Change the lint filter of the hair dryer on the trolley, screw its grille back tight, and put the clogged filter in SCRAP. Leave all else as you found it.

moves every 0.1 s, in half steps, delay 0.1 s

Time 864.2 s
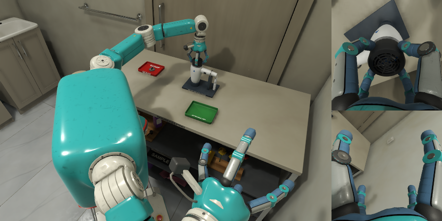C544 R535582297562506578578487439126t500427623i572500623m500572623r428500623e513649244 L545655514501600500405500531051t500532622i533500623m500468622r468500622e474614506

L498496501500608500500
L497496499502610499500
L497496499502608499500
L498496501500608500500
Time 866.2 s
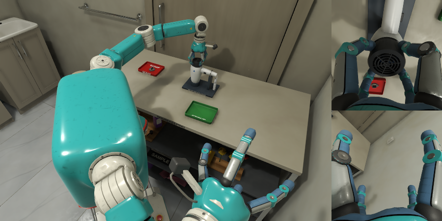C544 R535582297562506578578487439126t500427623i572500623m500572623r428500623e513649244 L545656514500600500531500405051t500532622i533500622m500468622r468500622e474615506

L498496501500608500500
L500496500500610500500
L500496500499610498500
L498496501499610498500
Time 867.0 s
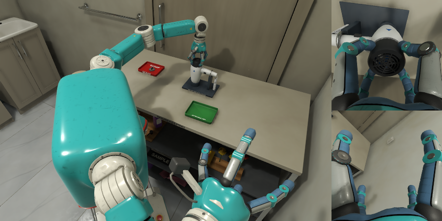C544 R535582297562506578578487439126t500427623i572500623m500572623r428500623e513649244 L545656514501600500405501468051t500532622i533500622m500468622r468500622e473615506

hold
L498496501500502500500t500482494i474501490m501525491r525501491
Lt500495498i492500498m500508498r508500498
L500494500t500501500i501500500m500499500r499500500
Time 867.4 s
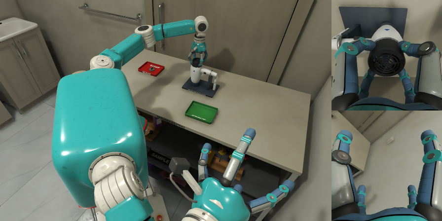C544 R535582297562506578578487439126t500427623i572500623m500572623r428500623e513649244 L545656514500600500404500472051t500532622i533500622m500468622r468500622e474615506

L500494500500492500500t500502500i502500500m500498500r498500500
L499496498499460498500t500503500i503500500m500497500r497500500
L499498498499426498500t500504500i504500500m500496500r495500500
L499498498500410500500t500505500i504500500m500495500r494500500
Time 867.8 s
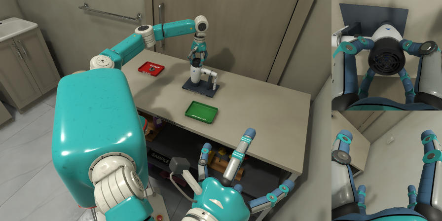C544 R535582297562506578578487439126t500427623i572500623m500572623r428500623e513649244 L545656514501600500408501461057t500536623i536500623m500465623r465500623e474614506

L499498498500408500500
L499498498500408500500i502500500
L497498499498408501500
L499496498499408498500
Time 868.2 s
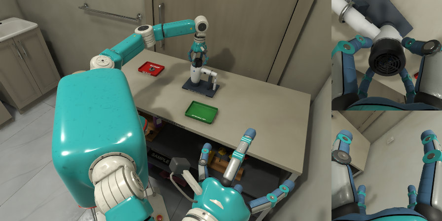C544 R535582297562506578578487439126t500427623i572500623m500572623r428500623e513649244 L545656514501600501454501411066t500540623i539500623m500461623r460500623e474615506

L500496500499414498500
L498498501500446500500t500500501m500499501
L499498498
L499496498500498500500
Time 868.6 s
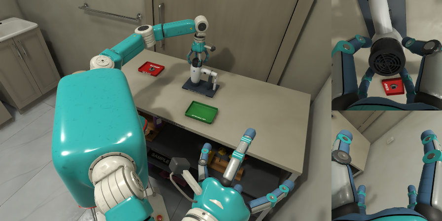C544 R535582297562506578578487439126t500427623i572500623m500572623r428500623e513649244 L545656514501600500510500401067t500540623i540500623m500460623r460500623e474615506

hold
hold
hold
Lt500491500i492500501m500509500r508500501
Lt500488500i488500501m500512500r512500501
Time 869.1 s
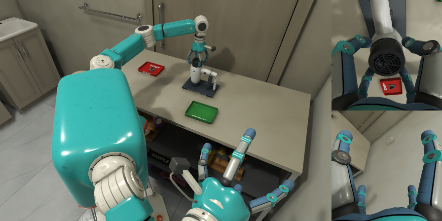C544 R535582297562506578578487439126t500427623i572500623m500572623r428500623e513649244 L545656514501600500511500401067t500540623i539500623m500460623r460500623e474615505

Lt500488499i489500500m500512499r512500500
Lt500495498i493500498m500508498r508500498
Lt500485494i480500491m500522491r522500491
Lt500476489i467500483m500535483r534500483
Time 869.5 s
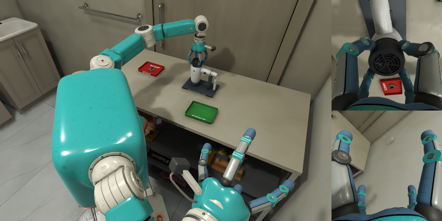C544 R535582297562506578578487439126t500427623i572500623m500572623r428500623e513649244 L545656514501600500511500401054t500533624i533500624m500466624r465500624e474614505

L500498500500524500500t500474488i465500482m500536481r536500481
L499496498500566500500i466500483r536500482
L500496500500594500500
L500496500502602499500m500535482r535500483
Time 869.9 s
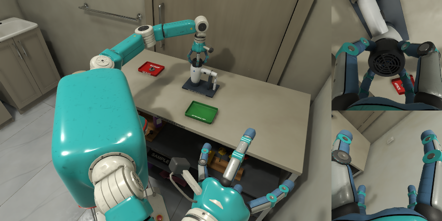C544 R535582297562506578578487439126t500427623i572500623m500572623r428500623e513649244 L545656514500600500479500402052t500532623i532500622m500467623r467500623e474615505

L500496500502590499500m500535483
L500496500500566500500
L500496500500546500500
L500496500500534500500
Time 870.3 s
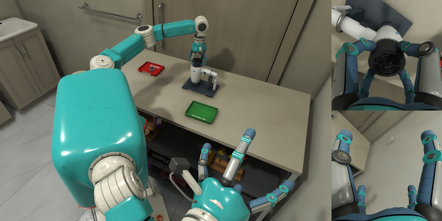C544 R535582297562506578578487439126t500427623i572500623m500572623r428500623e513649244 L545656514500600500428500430051t500532623i532500622m500467623r467500623e474615505

L500496500500526500500
L500496500502520499500
L500496500502514499500
hold
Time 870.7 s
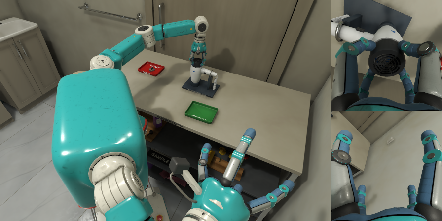C544 R535582297562506578578487439126t500427623i572500623m500572623r428500623e513649244 L545656514500600500417501444051t500532622i532500622m500467623r467500623e474615506

hold
L500496500500500500500t500481493i474500489m500527489r527500489
L500496500500498500500t500493498i490500497m500510497r510500497
L500496500500498500500t500501500i501500500m500499500r499500500
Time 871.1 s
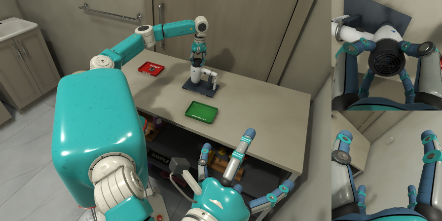C544 R535582297562506578578487439126t500427623i572500623m500572623r428500623e513649244 L545656514500600500418500443052t500532623i532500622m500467623r467500623e474615505

L500496500499498498500t500502500i502500500m500498500r498500500
L500494500t500503500i503500500m500497500r497500500
L500492500t500503500i504500500m500496500r497500500
L500478500t500512500i512500500m500488500r488500500
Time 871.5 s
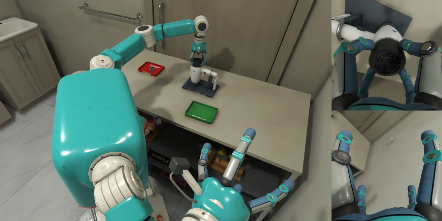C544 R535582297562506578578487439126t500427623i572500623m500572623r428500623e513649244 L545656514501600500419501441058t500536623i535500623m500464623r463500623e474615506

L497460499t500520500i520500500m500481500r481500500
L495438496502496499500t500522500i524500500m500477500r477500500
L492422491504490495500t500516500i518500500
L482426473505474485500
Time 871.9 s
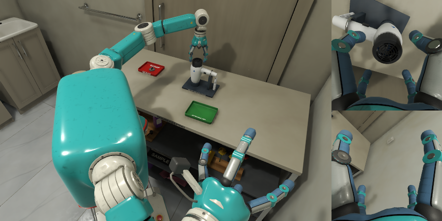C544 R535582297562506578578487439126t500427623i572500623m500572623r428500623e513649244 L545646513502600501420502440098t500557623i555500623m500445623r444500624e474611505

L471442459507458477500
L465462453507452473500r499500500
L466478450505450469500
L468486449501450467500
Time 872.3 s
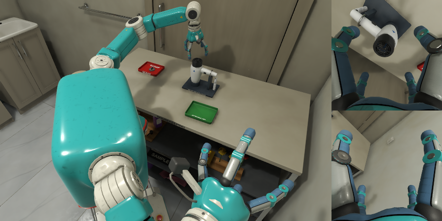C544 R534582297562506578578487439126t500427623i572500623m500572623r428500623e513649244 L540635505518598509444518419109t500562623i561500623m500439623r438500623e464606510

L468486449497452467500
L468488454496456470500
L473488458495460473500
L477492465495468475500
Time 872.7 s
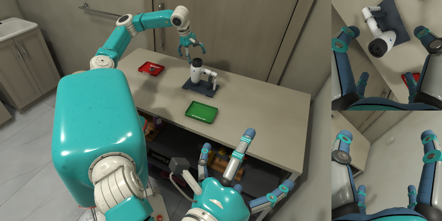C544 R534582297562506578578487439126t500427623i572500623m500572623r428500623e513649244 L533633495537591518480527406109t500562623i561500623m500439623r438500623e452605514

L481492472494474478500
L484492477494478482500
L487494482496484486500
L492496491499492494500
